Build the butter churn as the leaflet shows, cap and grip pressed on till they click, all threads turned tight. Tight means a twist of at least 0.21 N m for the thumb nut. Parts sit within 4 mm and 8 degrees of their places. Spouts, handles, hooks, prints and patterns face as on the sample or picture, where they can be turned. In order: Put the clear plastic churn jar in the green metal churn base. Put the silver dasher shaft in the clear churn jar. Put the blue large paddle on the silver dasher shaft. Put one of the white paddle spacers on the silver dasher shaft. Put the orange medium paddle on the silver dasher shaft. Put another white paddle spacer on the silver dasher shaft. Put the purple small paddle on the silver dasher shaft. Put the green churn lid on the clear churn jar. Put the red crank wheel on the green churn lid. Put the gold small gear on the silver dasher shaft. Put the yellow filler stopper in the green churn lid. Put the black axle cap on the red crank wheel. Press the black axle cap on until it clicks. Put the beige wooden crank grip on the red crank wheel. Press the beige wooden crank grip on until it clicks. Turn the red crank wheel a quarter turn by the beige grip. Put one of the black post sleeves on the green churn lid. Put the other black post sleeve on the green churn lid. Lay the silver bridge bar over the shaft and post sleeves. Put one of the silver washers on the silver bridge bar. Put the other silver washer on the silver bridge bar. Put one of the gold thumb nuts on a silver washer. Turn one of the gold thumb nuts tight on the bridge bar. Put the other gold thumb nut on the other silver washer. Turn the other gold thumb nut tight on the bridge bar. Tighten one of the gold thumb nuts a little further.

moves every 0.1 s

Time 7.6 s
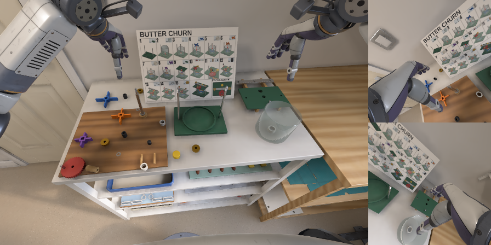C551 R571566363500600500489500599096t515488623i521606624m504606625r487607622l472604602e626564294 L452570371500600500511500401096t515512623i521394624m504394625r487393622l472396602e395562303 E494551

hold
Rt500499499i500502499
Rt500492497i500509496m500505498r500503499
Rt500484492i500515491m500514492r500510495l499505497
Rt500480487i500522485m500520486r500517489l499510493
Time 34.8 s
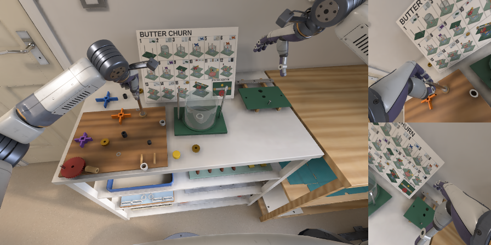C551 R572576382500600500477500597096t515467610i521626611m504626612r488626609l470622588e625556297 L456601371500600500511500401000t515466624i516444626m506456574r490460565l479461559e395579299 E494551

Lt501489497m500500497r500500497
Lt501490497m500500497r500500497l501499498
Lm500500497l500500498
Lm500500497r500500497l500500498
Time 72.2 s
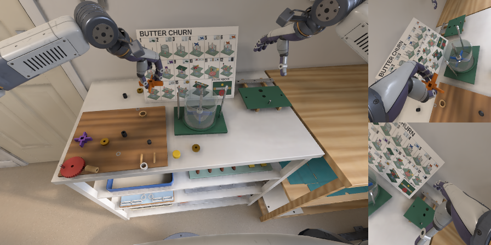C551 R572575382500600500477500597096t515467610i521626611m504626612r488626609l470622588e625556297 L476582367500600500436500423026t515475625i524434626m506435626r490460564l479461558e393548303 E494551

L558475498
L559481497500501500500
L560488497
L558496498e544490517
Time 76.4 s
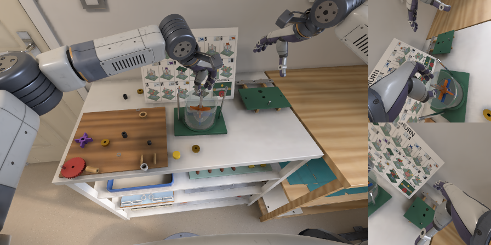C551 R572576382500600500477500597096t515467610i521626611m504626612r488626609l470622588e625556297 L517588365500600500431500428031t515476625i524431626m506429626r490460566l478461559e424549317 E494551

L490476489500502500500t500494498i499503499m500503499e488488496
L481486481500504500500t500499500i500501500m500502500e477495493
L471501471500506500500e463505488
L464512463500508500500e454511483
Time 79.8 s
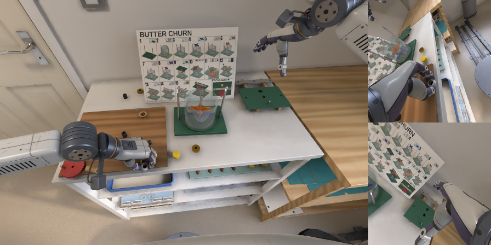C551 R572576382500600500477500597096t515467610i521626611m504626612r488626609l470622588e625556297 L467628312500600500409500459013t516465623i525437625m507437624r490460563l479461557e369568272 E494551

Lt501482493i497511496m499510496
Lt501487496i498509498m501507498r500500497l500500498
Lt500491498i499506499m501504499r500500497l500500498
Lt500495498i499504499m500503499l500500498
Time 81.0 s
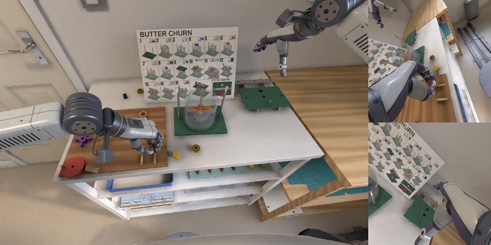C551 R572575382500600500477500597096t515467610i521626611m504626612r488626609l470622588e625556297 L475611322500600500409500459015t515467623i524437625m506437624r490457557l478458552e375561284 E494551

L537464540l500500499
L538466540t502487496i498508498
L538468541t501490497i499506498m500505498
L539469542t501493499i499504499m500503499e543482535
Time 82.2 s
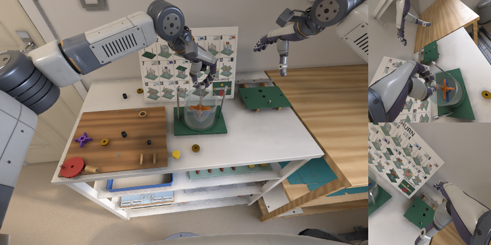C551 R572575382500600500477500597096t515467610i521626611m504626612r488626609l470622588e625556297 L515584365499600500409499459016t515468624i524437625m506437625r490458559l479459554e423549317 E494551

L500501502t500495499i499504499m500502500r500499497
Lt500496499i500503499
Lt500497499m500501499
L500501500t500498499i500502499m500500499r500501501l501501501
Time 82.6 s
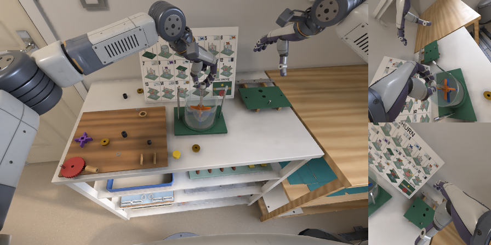C551 R572575382500600500477500597096t515467610i521626611m504626612r488626609l470622588e625556297 L516584366500600500409500459017t515468624i524437625m506437625r490457557l478459552e423549317 E494551

L501508500t500499500i500501500r500501503l501501502e498500499
L502516500t501497499m500501500l501501503
L501524500t501492498i499504499m500503499
L501529500t502486496i499507498m500506498r500500499l500499500
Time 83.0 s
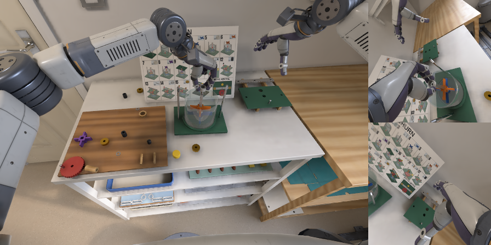C551 R572575382500600500477500597096t515467610i521626611m504626612r488626609l470622588e625555297 L516589366500600500409500459017t515468624i524436625m506437625r490458560l479460554e423550317 E494551

L499533499t501488496r500499498l500499498
L499532499t501489497r500499497
L499531499t501491497l500499498
L500528500m500504499r500499498
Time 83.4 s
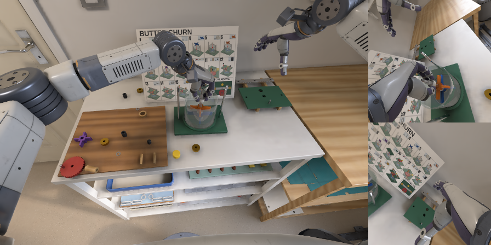C551 R572575382500600500477500597096t515467610i521626611m504626612r488626609l470622588e625555297 L516602366500600500409500459015t516467624i524437625m506437625r490457557l478459552e422558316 E494551

L500522500t500492498i499505499
L500513500t500494498i499504499m500502499
Lt500498500i500501500m500501500
Lt500501500i500499500m500499500r500501501
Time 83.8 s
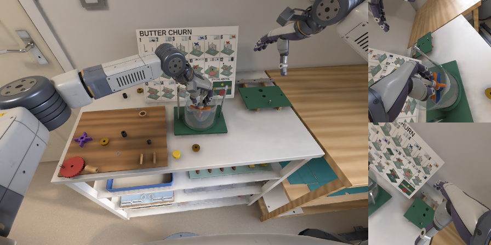C551 R572575382500600500477500597096t515467610i521626611m504626612r488626609l470622588e625555297 L516608366500600500409500459016t515468624i524437625m506437625r490457556l478458552e422561316 E494551

Lt500503500i500497500m500497500
Lt500505500i500495500m500495500
Lt500506500i500494500m500494500r500501502l500501501
Li500494500r500503504l501503503
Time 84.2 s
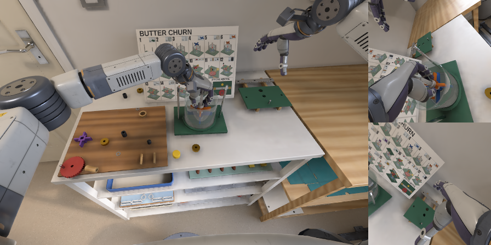C551 R572575382500600500477500597096t515467610i521626611m504626612r488626609l470622588e625555297 L516608366500600500409500459024t515472624i524433625m506433625r490458557l478458552e422561316 E494551

Lt500503500i499497500r500501506l500501503
Lr500501505l501501505
L500500501i500501500r500500504l500501504
Ll500501504
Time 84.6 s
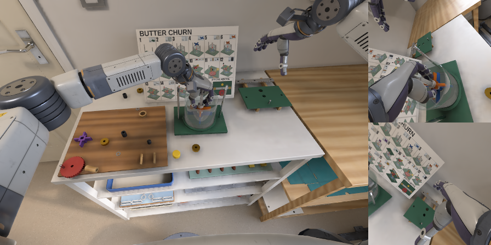C551 R572575382500600500477500597096t515467610i521626611m504626612r488626609l470622588e625555297 L516608366500600500409500459031t515476624i523429625m506430625r490460564l479460557e422561316 E494551

Lr500500502l500500502
hold
hold
L500491500l500500501e499491500
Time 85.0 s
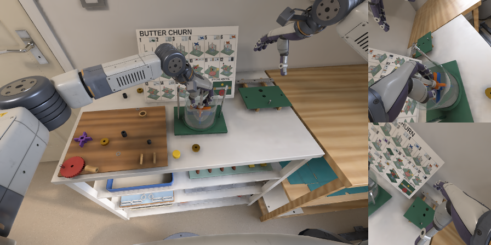C551 R572575382500600500477500597096t515467610i521626611m504626612r488626609l470622588e625555297 L516608366500600500409500459031t515476624i524430625m506430625r490460566l479461559e422561316 E494551

L500480500t500507500i500493500m500494500
L500467500t500509500i500491500m500491500
L499461499
L495453499
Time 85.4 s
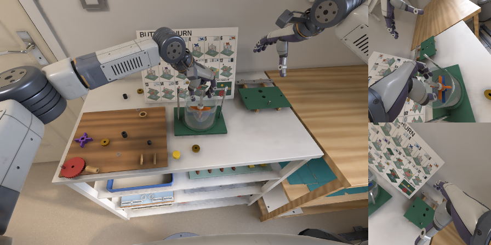C551 R572576382500600500477500597096t515467610i521626611m504626612r488626609l470622588e625556297 L516596366500600500409500459047t515484624i524422625m506422625r490460566l478461560e422556317 E494551

L488451497500499500500
L475457494500497500500e477476492
L462467490500495500500
L447483487499493500500
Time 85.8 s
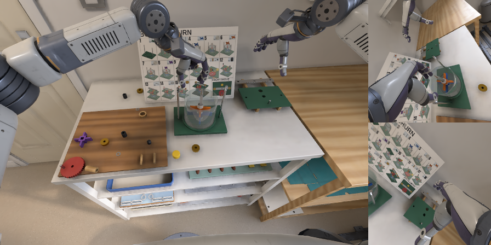C551 R572575382500600500477500597096t515467610i521626611m504626612r488626609l470622588e625556297 L504580363500600501411500454049t515484624i524421625m506421625r490460566l478461560e414547314 E494551

L439494485499492500500
L435505485499492500500e444505469
L435511485500493500500e445507464
L436517484500493500500e449510461
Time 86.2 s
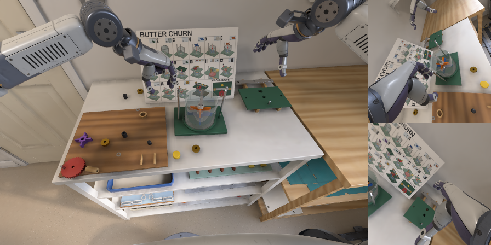C551 R572576382500600500477500597096t515467610i521626611m504626612r488626609l470622588e625556297 L479582357500600501416500445049t515485624i524421625m506421625r490460566l478461560e393549302 E494551

L437521484499493500500e453512458
L438524485499492500500
L439525485499492500500
L440527485500493501500
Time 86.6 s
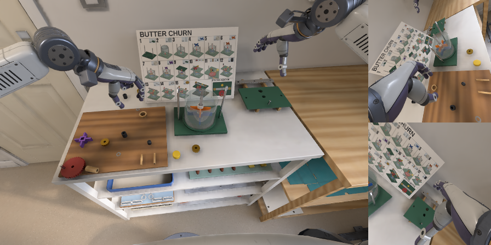C551 R572576382500600500477500597096t515467610i521626611m504626612r488626609l470622588e625556297 L457590351500600500422500437049t515485624i524421625m506421625r490460566l478461560e376553285 E494551

L441528485500493501500
L441530486500493501500
L441531486499493500500e477504450
L442532486499493500500
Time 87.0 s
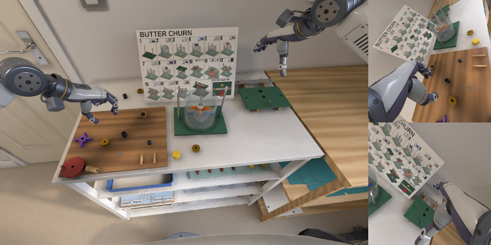C551 R572576382500600500477500597096t515467610i521626611m504626612r488626609l470622588e625556297 L431603345500600500429500430049t515485624i524421625m506421625r490460566l478461560e365557266 E494551

L443533486500493500500
L446534486500493500500
L451532488500494500500
L462526491500495500500
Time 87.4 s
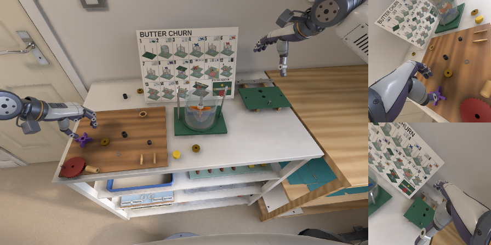C551 R572576382500600500477500597096t515467610i521626611m504626612r488626609l470622588e625556297 L413615340500600500435500424049t515485624i524421625m506421625r490460566l478461560e361558250 E494551

L475519494
L488511497
hold
hold
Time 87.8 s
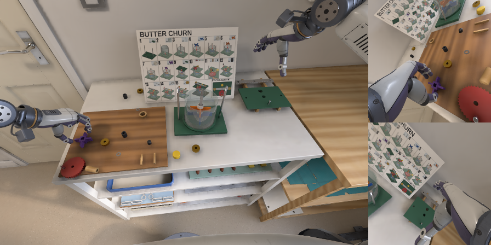C551 R572576382500600500477500597096t515467610i521626611m504626612r488626609l470622588e625556297 L406620338500600500437500422049t515485624i524421625m506421625r490460566l478461560e360558246 E494551

hold
L500508500
L500515500500499500500
L500518500
L500514500
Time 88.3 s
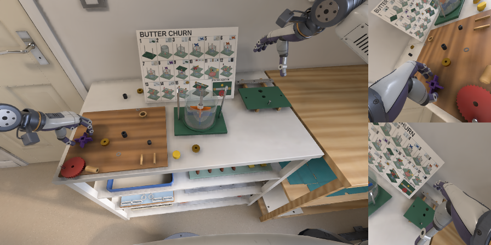C551 R572576382500600500477500597096t515467610i521626611m504626612r488626609l470622588e625556297 L406624338500600500437500422049t515485624i524421625m506421625r490460566l478461560e360559246 E494551

hold
hold
L501500500
Lt500489500i500511500m500511500
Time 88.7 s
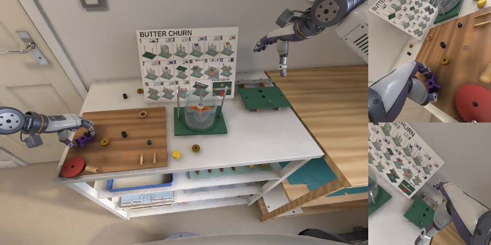C551 R572576382500600500477500597096t515467610i521626611m504626612r488626609l470622588e625556297 L406627338500600500438500422048t515484624i524421625m506421625r490460566l478461560e360560247 E494551

Lt501493500i499503500m500503500l501500499
Lt502476495i499511498m500510497r500500498l501500498
Lt500497500i500505500m500505500r499500500l501500500
Lt499500501i500504500m500503501l500500501
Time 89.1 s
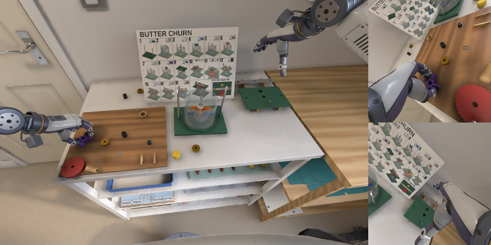C551 R572576382500600500477500597096t515467610i521626611m504626612r488626609l470622588e625556297 L406627338500600500438500422027t516471623i523429625m506429624r490460565l479461559e360560247 E494551

Lt500491498i499505499m500505499l499500500
Lt504468488i498513496m499512495r500499498l500500498
Lt506455477i498520493m499519491r500500497
Lt504465483i499517495m499517493l501499497
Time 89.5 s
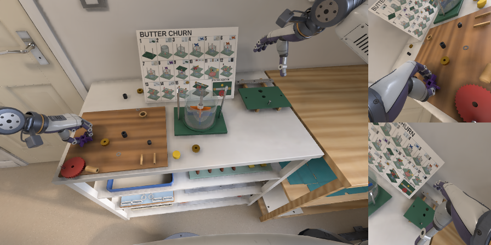C551 R572576382500600500477500597096t515467610i521626611m504626612r488626609l470622588e625556297 L406627338500600500437500422021t516467622i522432625m507431624r490460563l479461558e360560247 E494551

Lt503472488m499517494r500500497
Lt502476490i499515496m499515495r500500497l501499498
Lt501482493i500512497m499512496l500500498
Lt501488496i500508498m499508497r500500497l500500498
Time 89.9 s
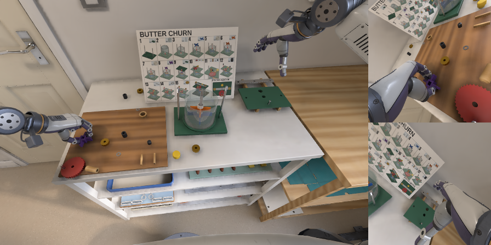C551 R572576382500600500477500597096t515467610i521626611m504626612r488626609l470622588e625556297 L406627338500600500438500422021t516468623i523432625m507431624r490460561l479460555e360560247 E494551

L500499500t500494499i501505500m499505499l500500498
L500494500t500496499i501503499m499503499r500499497l500499498
L503487501t500497500i501501500m499502500l500499498
L513479503t500498500i501500500m499501500r500499499
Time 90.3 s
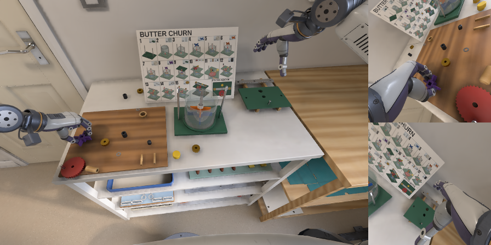C551 R572576382500600500477500597096t515467610i521626611m504626612r488626609l470622588e625556297 L407623338500600500437500422024t515471624i523432625m507431625r490459557l478459552e360559246 E494551

L526473507500501500500t500497499r500498500l501500500
L540467510i500501500e504495523
L549464512t500497499r500499500
L554463513500501500500t501496499
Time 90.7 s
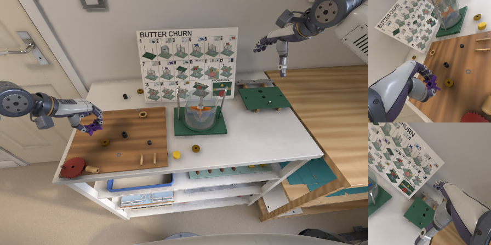C551 R572576382500600500477500597096t515467610i521626611m504626612r488626609l470622588e625556297 L420612342500600500437500423025t515471624i523431625m506431625r490458558l479459552e362558254 E494551

L555465513t501492498i500504499m500504499
L555465513500502500500t501489497i500505498m500505498r500500499l500500499
L556467513i500506499e520491547
L557468514t501488497i500506499m499506498e524489548
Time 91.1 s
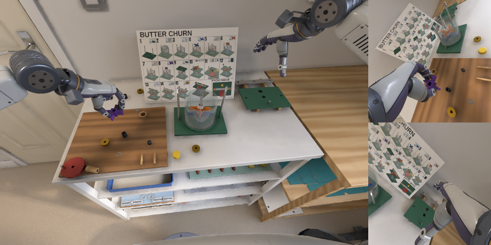C551 R572576382500600500477500597096t515467610i521626611m504626612r488626609l470622588e625556297 L445597348500600500435500424023t516470623i523432625m507432625r490458557l478459552e368556271 E494551

L558469514500501500500t502486496i499507499m499507498r499499499e528486549
L559470514l500499499
L559471514500502500500t501489497i500506498m499505498
L560473515t501491498i500505499m499504499
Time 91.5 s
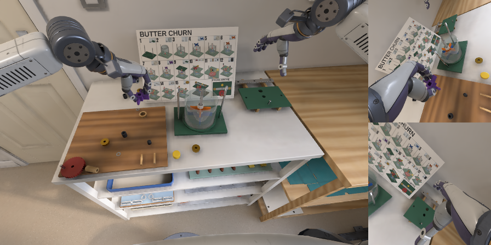C551 R572575382500600500477500597096t515467610i521626611m504626612r488626609l470622588e625556297 L468585353500600500434500425023t516470624i523432625m506432625r489457556l478458551e380551290 E494551

L560475514t501493498i500504499m500503499
L561477514501501499500t501494499i500503500e548483538
L562480515t501495499m500502500e550483534
L563487515500502500500t500495499l500501501e554485531
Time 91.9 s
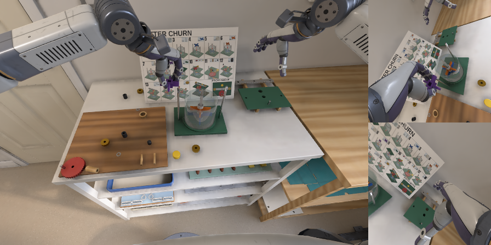C551 R572576382500600500477500597096t515467610i521626611m504626612r488626609l470622588e625556297 L492577359500600500433500426024t516471624i523432626m507432625r489457556l478458551e399545306 E494551

L562494515t500497499i501502499m499501499r500500501
L556505513t500498499i501501499m499501499r500501502l501501502
L547514511501501499500t500499500r500501503l501501502
L531521507t500496499i500501500r500501503l501501503
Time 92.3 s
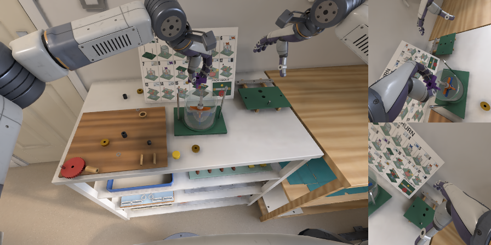C551 R572576382500600500477500597096t515467610i521626611m504626612r488626609l470622588e625556297 L513579364500600500431500427025t516472624i524432625m506432625r490458559l478459553e419543315 E494551

L518521504t501491498i500504499m500503499
L507514502t502483495i499507498m500507498r501500500l501500500
Lt502482495i499509498m500508498r500499498l500499498
L499500500500500500500t501487496i499507499m499506498
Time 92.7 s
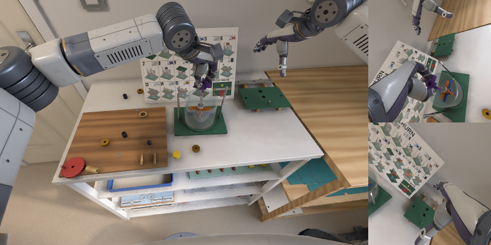C551 R572576382500600500477500597096t515467610i521626611m504626612r488626609l470622588e625556297 L517584365500600500431500427023t516470624i523432625m507432625r490458559l478459553e423547317 E494551

Lt501492498i500505499m499504499r500499497l500499498
Lt501494498i500504499m499503499
L500505501500499500500t500496499i500503499m500502499
L500514501500498501500t500497500i500502500m500501500r500501500e500503500
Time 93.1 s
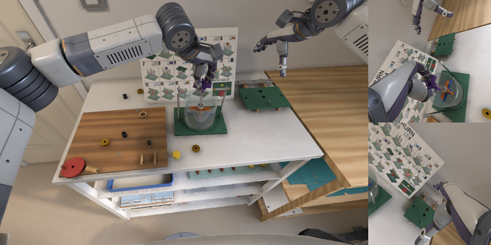C551 R572576382500600500477500597096t515467610i521626611m504626612r488626609l470622588e625556297 L516585365500600500432500427024t516471624i523432625m506432625r490457557l478459552e423547317 E494551

L501525501500498501500t500495499r500501501l501500501e499509500
L501531500t501493499i500503500m499502500e498514500
L500534500t501495499i500502499e498517500
L499536499t501497499m500502499e497519499
